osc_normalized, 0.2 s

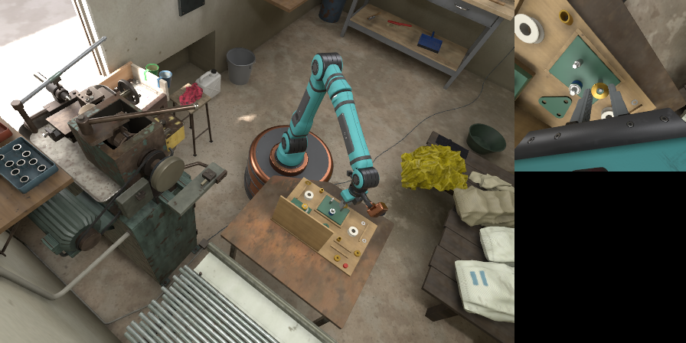R 434 445 889, 0 0 -100, -86 51 0, 30. Base. Camera 1303 383 2077, -52 -25 -82, -58 80 13

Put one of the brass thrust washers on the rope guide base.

[0.005, 0.000, -0.081, 0.000, 0.000, 0.000, 0.53, 0.000, 0.000, 0.000]
